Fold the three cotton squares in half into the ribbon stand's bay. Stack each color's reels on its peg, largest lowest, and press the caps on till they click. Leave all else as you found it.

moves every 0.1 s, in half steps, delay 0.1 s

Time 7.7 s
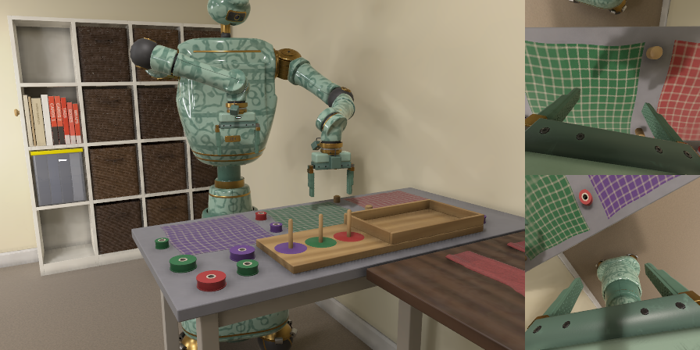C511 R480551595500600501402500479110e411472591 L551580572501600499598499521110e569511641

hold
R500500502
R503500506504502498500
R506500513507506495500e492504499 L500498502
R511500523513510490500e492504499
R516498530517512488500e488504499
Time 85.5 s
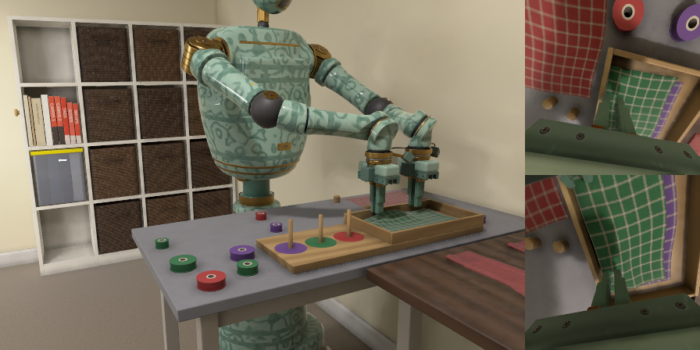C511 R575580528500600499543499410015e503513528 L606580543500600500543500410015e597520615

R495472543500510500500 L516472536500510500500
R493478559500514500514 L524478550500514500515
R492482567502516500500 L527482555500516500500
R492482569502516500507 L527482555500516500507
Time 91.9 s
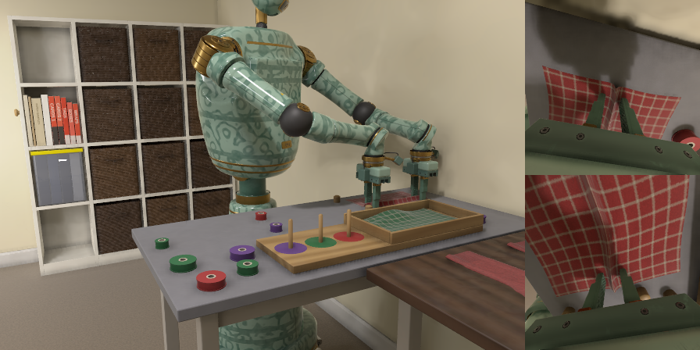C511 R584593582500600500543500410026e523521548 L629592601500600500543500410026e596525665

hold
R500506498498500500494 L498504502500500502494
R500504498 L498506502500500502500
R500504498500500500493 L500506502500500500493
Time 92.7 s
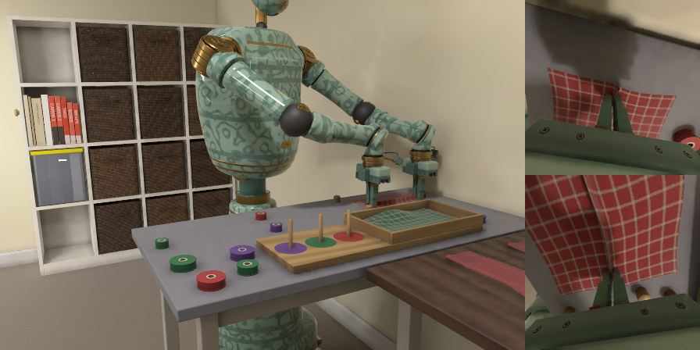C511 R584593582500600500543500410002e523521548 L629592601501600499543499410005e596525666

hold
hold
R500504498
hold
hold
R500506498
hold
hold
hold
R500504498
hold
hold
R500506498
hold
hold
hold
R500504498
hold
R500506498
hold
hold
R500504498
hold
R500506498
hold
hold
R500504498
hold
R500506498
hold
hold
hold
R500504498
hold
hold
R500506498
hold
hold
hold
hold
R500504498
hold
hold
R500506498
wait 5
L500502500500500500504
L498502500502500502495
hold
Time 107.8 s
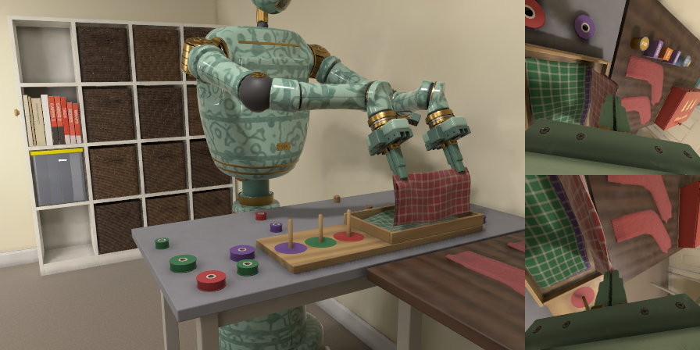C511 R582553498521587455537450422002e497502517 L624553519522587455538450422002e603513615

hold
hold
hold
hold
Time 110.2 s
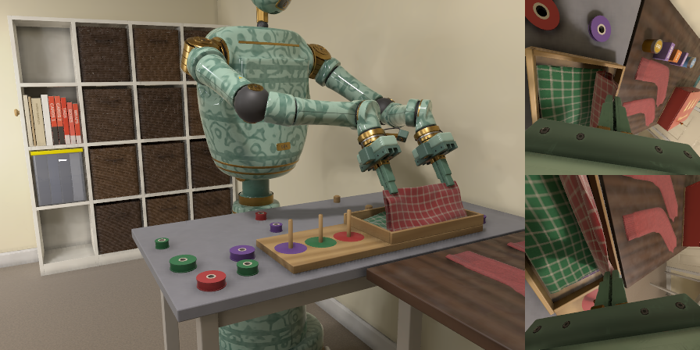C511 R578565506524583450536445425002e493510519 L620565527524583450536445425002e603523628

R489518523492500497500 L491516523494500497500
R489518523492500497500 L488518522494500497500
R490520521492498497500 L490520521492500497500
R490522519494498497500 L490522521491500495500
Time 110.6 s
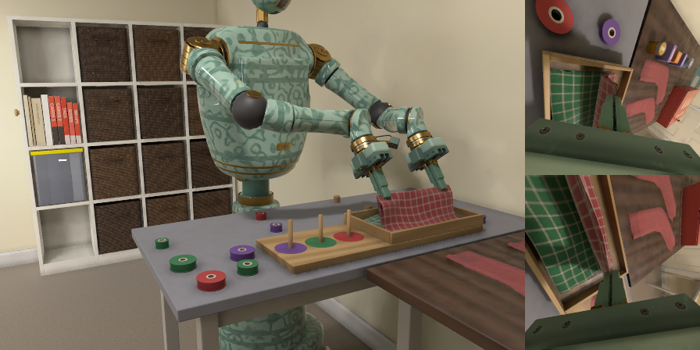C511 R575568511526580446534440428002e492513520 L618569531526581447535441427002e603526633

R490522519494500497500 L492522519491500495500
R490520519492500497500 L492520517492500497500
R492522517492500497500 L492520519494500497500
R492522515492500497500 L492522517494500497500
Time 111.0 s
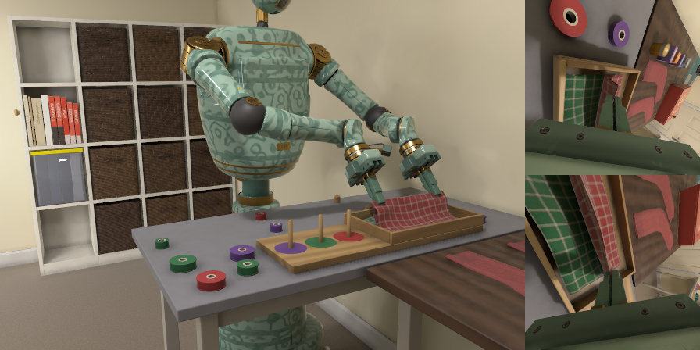C511 R573573515528576442533435431002e491517522 L616574535528576441533435431002e602529640

R492520515494500497500 L492522515494500497500
R494520515496500496500 L494520515496500496500
R494520515496500498500 L494518515496500496500
R493518513496500498500 L495516511496500496500
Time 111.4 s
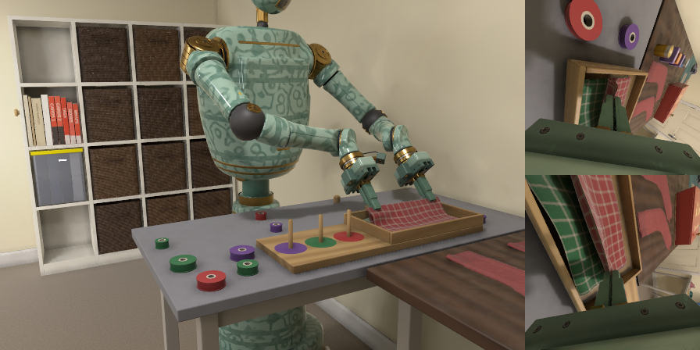C511 R572579518530572438531431435002e490521525 L614579539530573438531431435002e600533646

R495514509496500498500 L495516509
R496510504 L497512506498500498500
R498508504 L498506504
R498504502 L500502502
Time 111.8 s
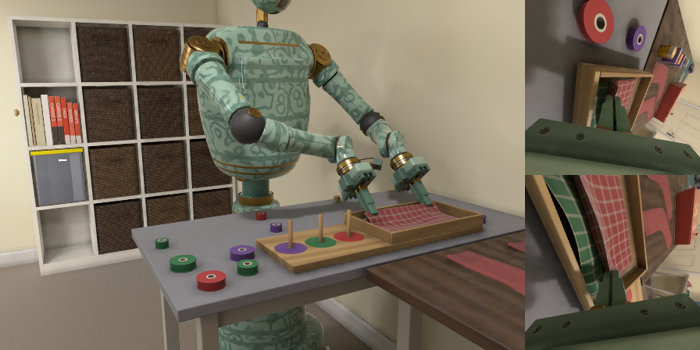C511 R571582520531571436531429436002e490523526 L613582540530571436530429436002e599534648

hold
hold
hold
hold
R500498500500500498511 L500498500500498500511
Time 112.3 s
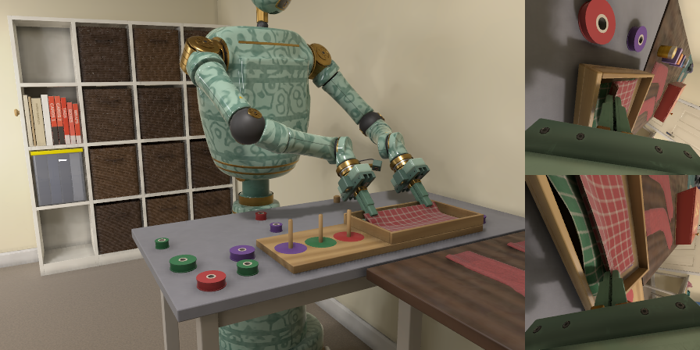C511 R571582520531571436531429436002e490523526 L613583541531571436530429436002e599534648

hold
hold
hold
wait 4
R498496502 L498498502
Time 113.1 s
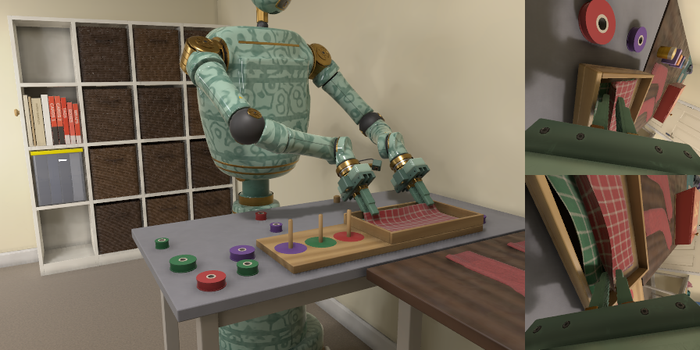C511 R571582520531571436530429436013e490523526 L613583541531571436531429436013e599534648

R496494504 L496494504
R495490507 L497490508
R495488511 L495486511
R495486513498500502500 L495484511500502500500
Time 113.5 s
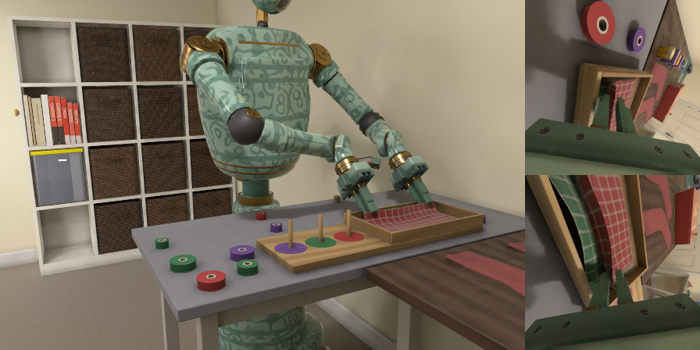C511 R570581521531571436530429436013e489523526 L613581542531571436531429436013e599534649

R495484511e504496498 L495484511
R495482511502502502500 L495482511502500502500
R495480511506502503503 L495480511506500503503
R495476511513500507500 L495474511511500507500
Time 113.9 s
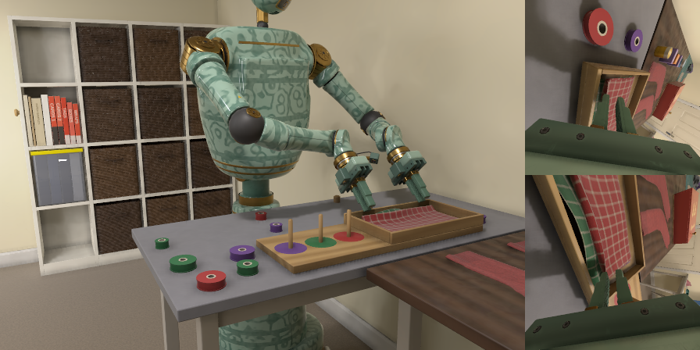C511 R569577524530572437531430435015e490523525 L612577544530572437531430435013e601533651

R495472511519500508500 L495470509517500510500
R495470511523500509500 L495470507522500512500
R495472509523500511500 L493472507523500511500
R497476506517500510500 L495476507519502508500
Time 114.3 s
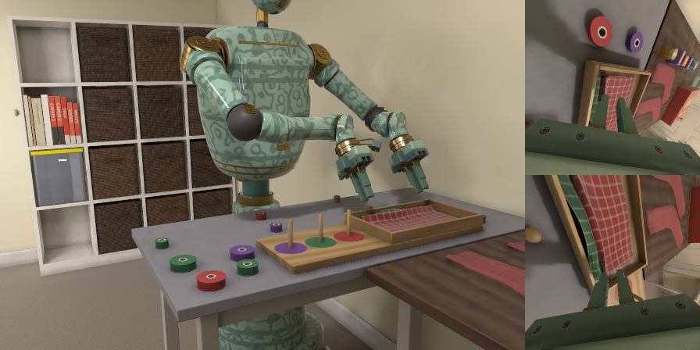C511 R568571526525582449536443426016e489521523 L611571546524582448536442426016e604529648

R498484504511500507500 L496484504513502507500
L498492502
hold
hold
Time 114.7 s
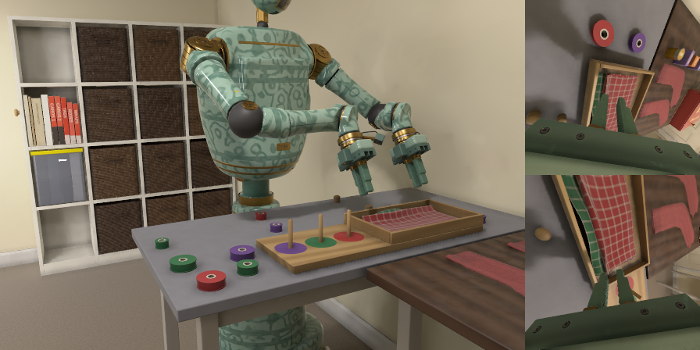C511 R568569527521586455538450422016e490519522 L610568547521587454537450422016e606527644

R502502498506502501495 L496504496506500501495
R504506496513502505492 L491508491513498505492
R505510493519500508500 L484512482517498510500
R507512493523500511500 L479512478523500511500
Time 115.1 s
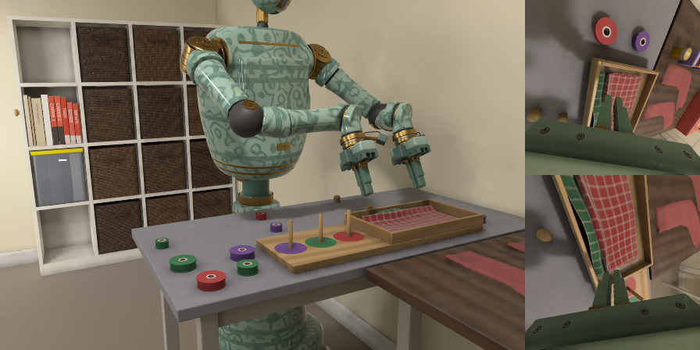C511 R568570526519590460539456419006e490518522 L609570546519590460539456419006e605526641

R509512493525500511500 L477514479526500513500
R509514493525500511494 L477514479526500513494
R507514493525500511500 L478514480525500511500
R507514493523502511500 L480514480523500511500
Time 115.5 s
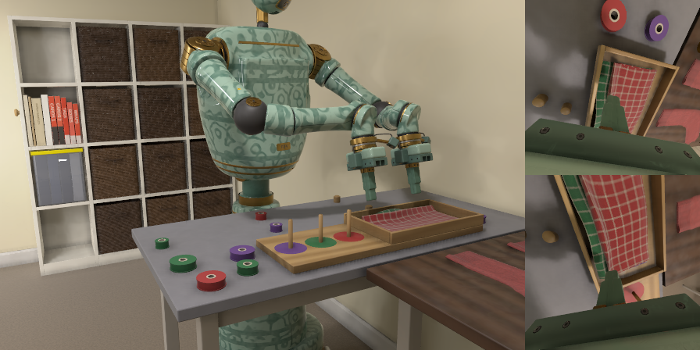C511 R571573524510597479542476412000e493517523 L605573541510597479542476412000e602524627

R505518495519500510500 L484518486519500510500
R504520496517500506500 L489520491515500508500
R502522498515500506500 L491522495515500506500
R500522498513500505500 L494522497513502507500
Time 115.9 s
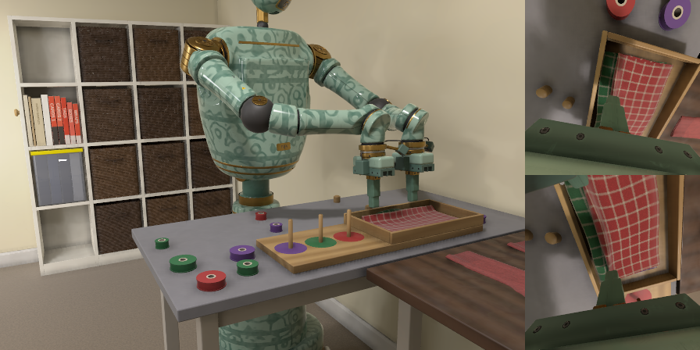C511 R572577523503600493543493410000e497516525 L602577537503600493544492410000e597521615

R500518500508500503500 L494520497509500505500
R500512500506500503500 L496512498506500503500
R500506500 L498506500
hold
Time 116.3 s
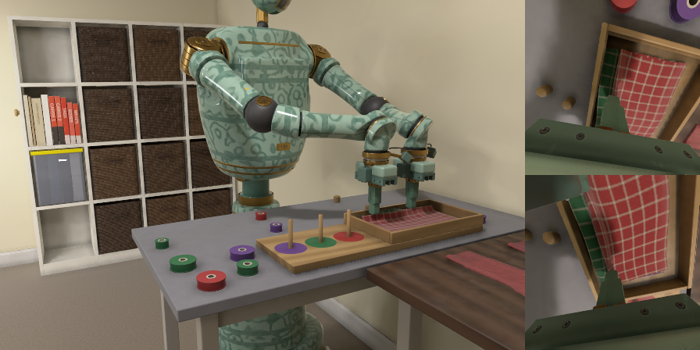C511 R572581523500600500543500410000e500516528 L601581537500600500543500410000e593519609

hold
L498498500
hold
R498502502 L498502502
R498504504 L498504504
R499506506 L498504504
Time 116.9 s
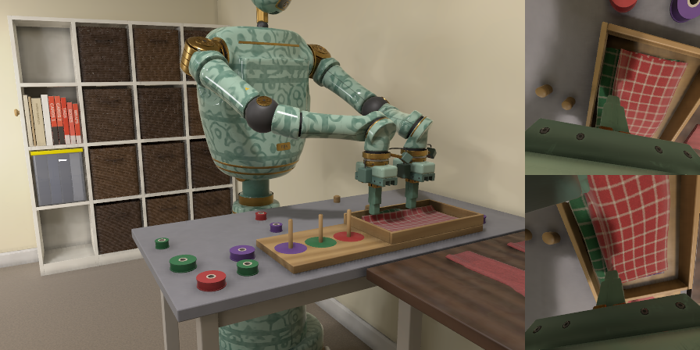C511 R572581523500600500543500410000e500516528 L601582537500600500543500410000e592520609

R497506506 L496506504
R497506506 L497506506
R497508506 L497506506
R497508506 L496506504
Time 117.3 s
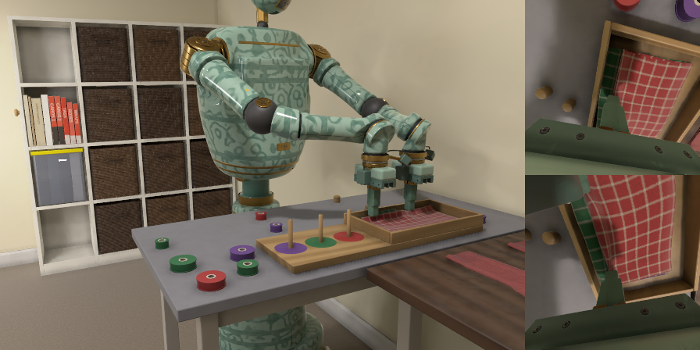C511 R572583524500600500543500410000e500517529 L600583538500600500543500410000e593521610

R496506504 L496506504
R498506504 L497508506
R499508506 L499508506
R497508506 L499508506
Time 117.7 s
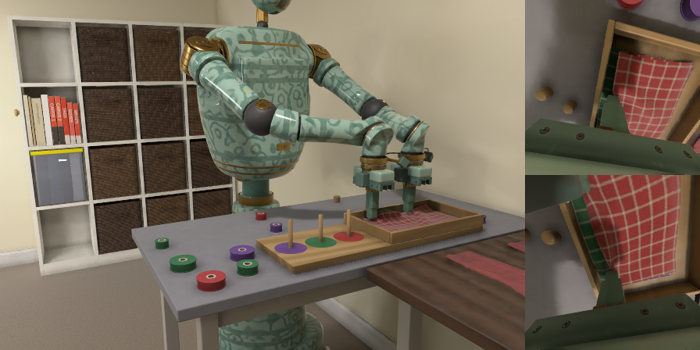C511 R571585525500600500543500410000e499518529 L600584539500600500543500410000e593522611

R496506504 L498508504
R498506502 L498506502
R500506502 L498506500
R500504500
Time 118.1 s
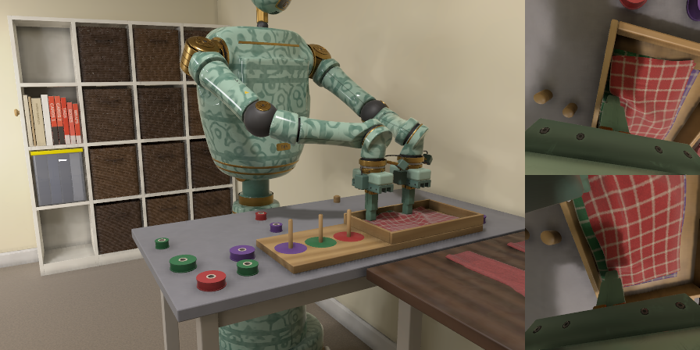C511 R571586526500600500543500410000e499519529 L600586540500600500543500410000e592522612

R500498500 L500498500
L500500500
hold
R498500500 L498500502
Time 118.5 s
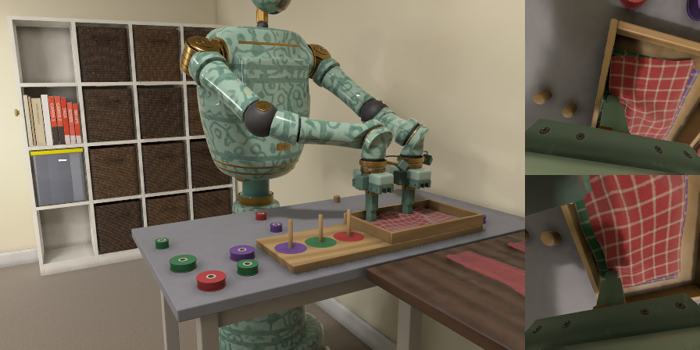C511 R571587526500600500543500410000e499519530 L600586539500600500543500410000e592522611

hold
hold
R498492500 L498492500
R500484500 L500484500
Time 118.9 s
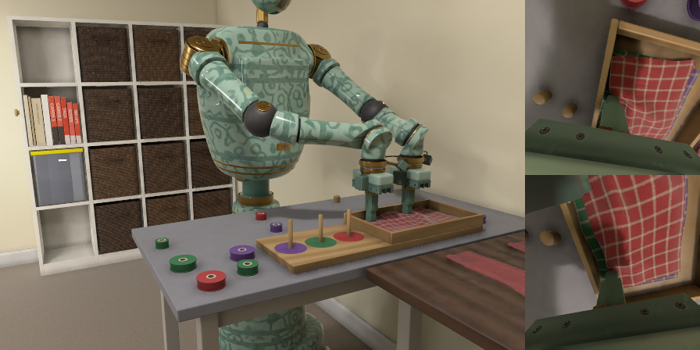C511 R571587526500600500543500410000e499519530 L600586540500600500543500410000e592522612

R502474500 L502476500
R504470502 L504470502
R513474505500498502500 L513474505
R521480508 L521482508
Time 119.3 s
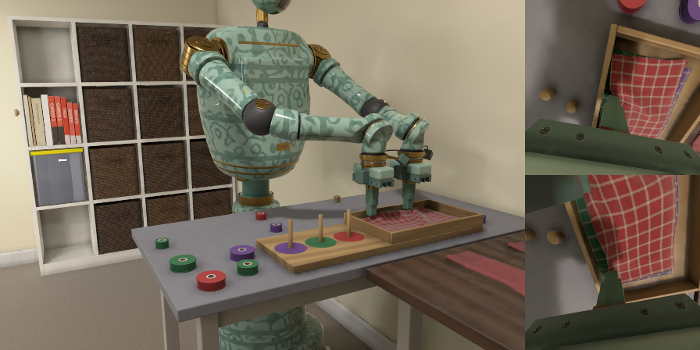C511 R571581526500600500543500410000e500517528 L600581540500600500543500410000e595521613

R529486511500500500500 L529488511
R532490512 L532490512
R532494512 L532494514
R529500511 L530500513
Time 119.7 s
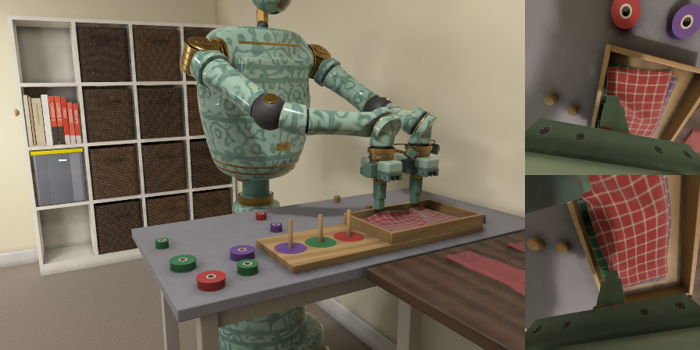C511 R577579528499600500544500410000e505514532 L606579542500600500543500410000e597520614

R527506511 L527506511
R525510509 L525510509
R519508508 L519508508
R513504507 L513506507
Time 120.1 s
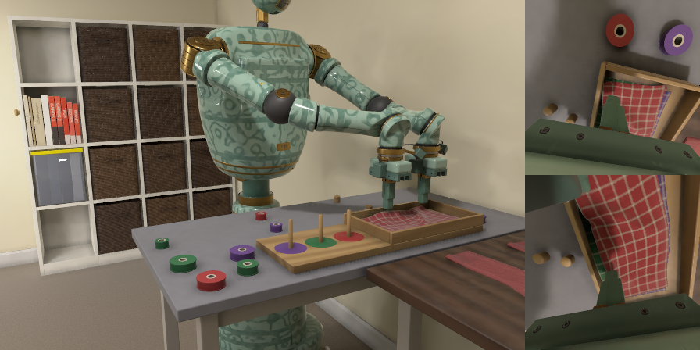C511 R583580530499600500543501410000e513511539 L612580544500600500543500410000e598519615

R506502503 L506502503
hold
hold
hold
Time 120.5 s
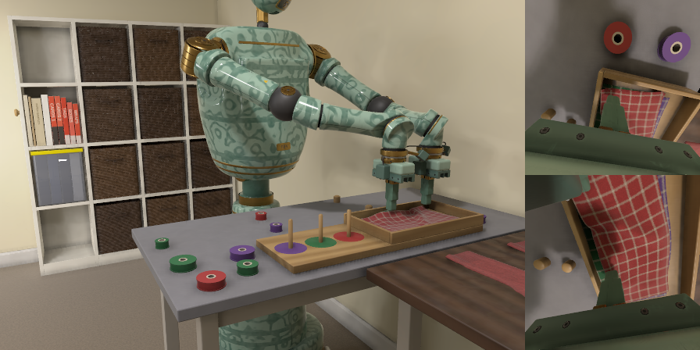C511 R585581531499600500544500410000e516510542 L614581545500600500543500410000e599519616

R498500500 L498502502
R498504502 L498504502
R498508502 L498506502
R498508504 L496508504
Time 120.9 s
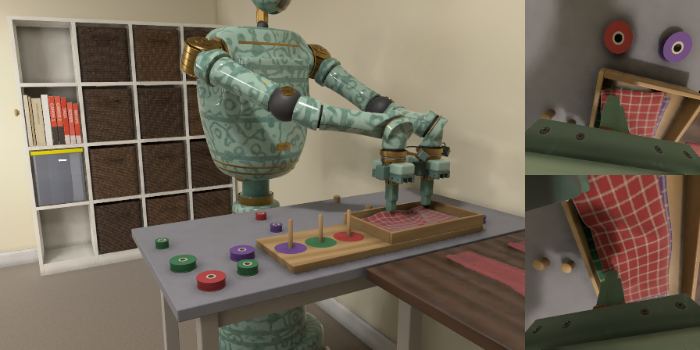C511 R585582531500600500543500410000e516510542 L614582545500600500543500410000e599520616

R498508504 L496510504
R498510504 L498510504
R498510504500500498500 L498510504
R498508504 L496508504
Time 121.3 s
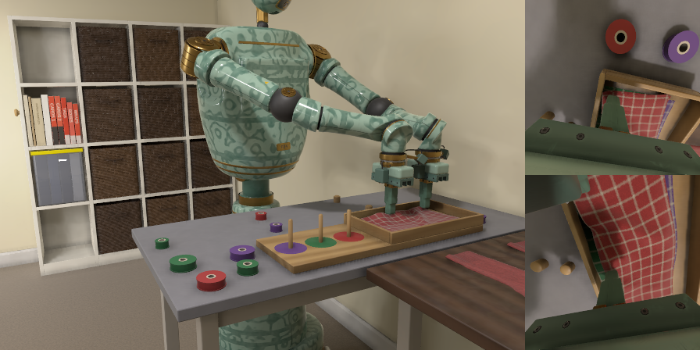C511 R585584532500600500544500410000e516511543 L614584546500600500543500410000e598520616

R496508502 L496508504
R496508504 L498508504
R498510502 L498508502
R500508502 L498508502
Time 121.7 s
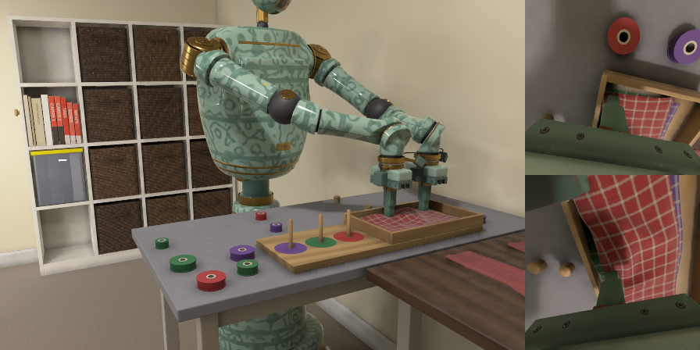C511 R585586532500600500543500410000e515512543 L613586547500600500543500410000e598521617

R500506502 L500506502
R498498500 L500498500
hold
L498500500
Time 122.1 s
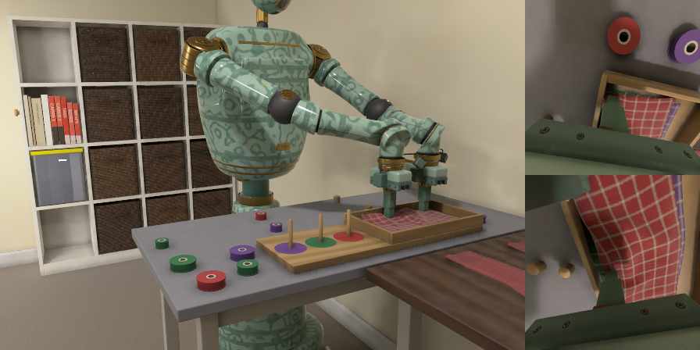C511 R585586533500600500543500410000e515512544 L614586546500600500543500410000e598521617

hold
hold
hold
R500492500 L500492502
R500480500500500500510 L500482502500498500510
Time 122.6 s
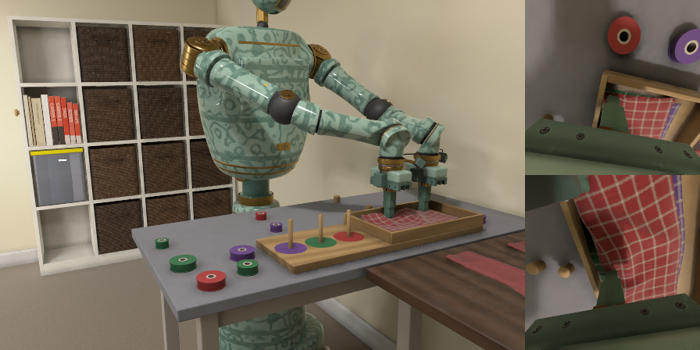C511 R585586533500600500543500410000e515512544 L613586546500600500543500410000e598522617

R498466500500500500507 L500468500500498500507
R494456499500500500515 L500456502500500500504
R485450492 L501450506
R476450487500500502511 L499450508500500500522
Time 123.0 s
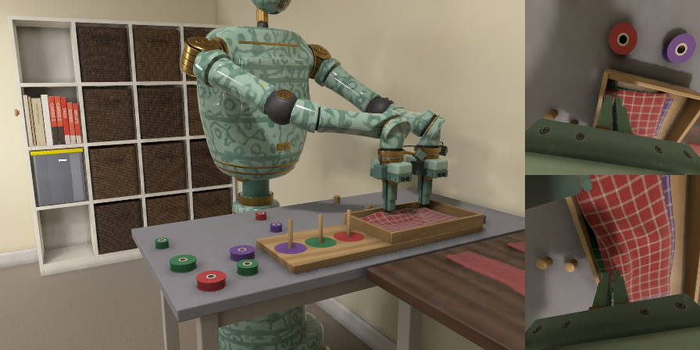C511 R584580532500600500544500410015e513512539 L613580547500600500544500410004e600520618

R463450478 L498454514
R452452471500500500507 L496456517500500500507
R446456468 L498458516
R443462464500500502506 L498464516502500502503
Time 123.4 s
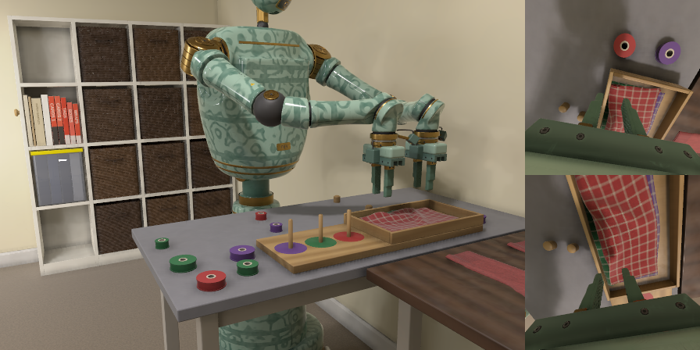C511 R575568527500600499544499410033e500512526 L613568550500600500544499410033e605517623

R437472457 L498474514
R430484450502500502506 L497484512500500500504
R425496444 L497490508
R421500441500500500506 L497494506500500500504
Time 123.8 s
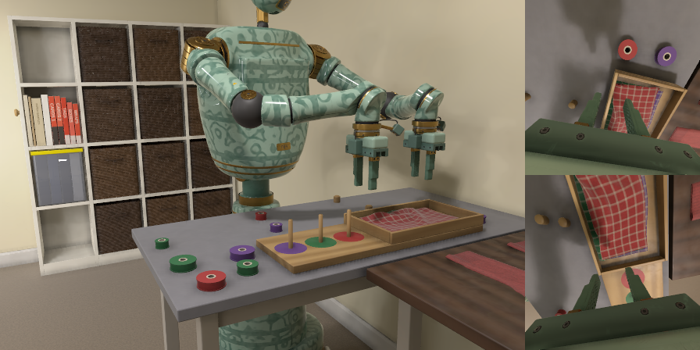C511 R563562518500600500544500410045e490512518 L612564553500600500544500410040e607516625

R421500441 L499496506
R421502443500500502505 L499498508500500500504
R421502443 L499498508
R423500443500500500506 L497496508500500500504
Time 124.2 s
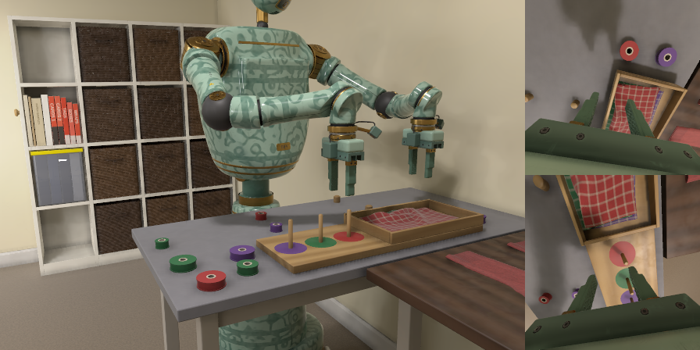C511 R543563503500600499544499410056e469512510 L612563555500600500544500410048e608516627

R421500441 L497496506
R421500441500500502506 L497496506500500500504
R421502443 L499496508
R423500443500500500506 L499496508500500500503
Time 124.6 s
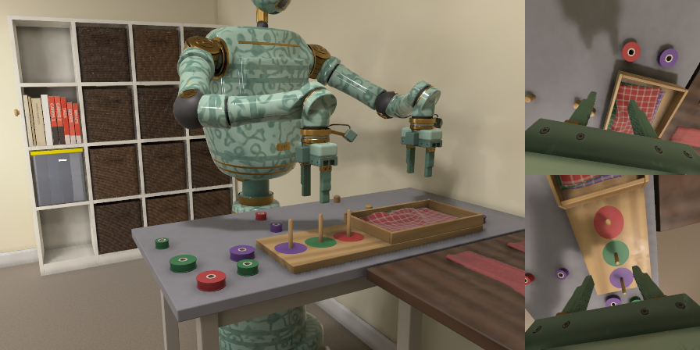C511 R528563491500600500544500410068e457511508 L611562556500600500544500410056e609516628

R421500443 L497496506
R421500441500500500504 L497496506500500500503
R423500443 L499496506
R423502443 L499498506
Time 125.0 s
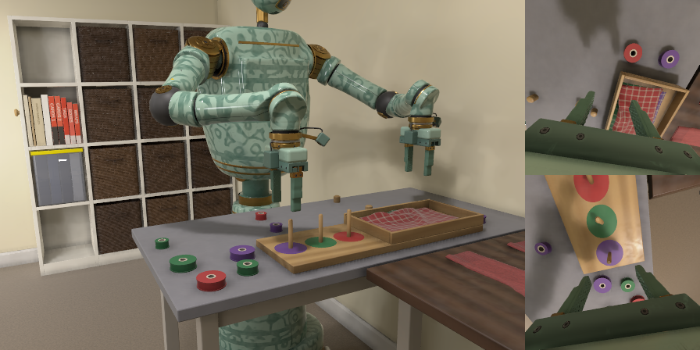C511 R509563476500600500544500410078e441508507 L611561557500600500544500410062e609516630

R427506444 L499498506
R431514448
R438520451 L498498502
R444524454 L498498502
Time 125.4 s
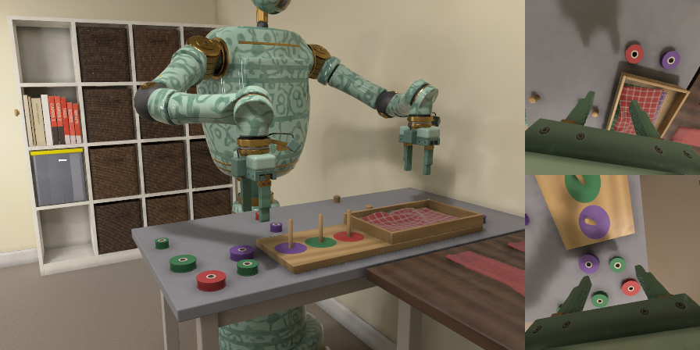C511 R495565466500600500544500410078e435506508 L611561558500600500544500410062e610516631

R446528456
R448528456
R449526458
R453524461
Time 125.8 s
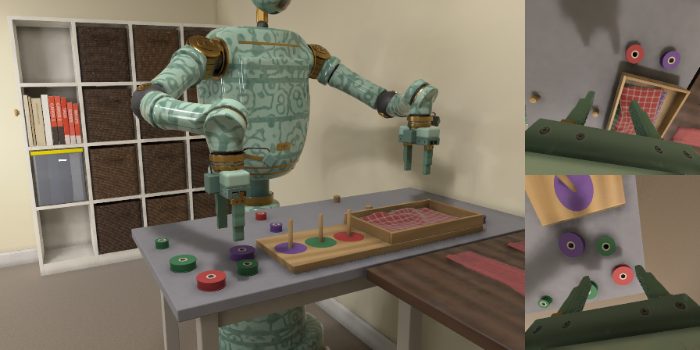C511 R483571455500600500544500410078e434507509 L611561559500600500544500410062e610516631

R464518470500500502500
R478512482
R489506491
R498500498
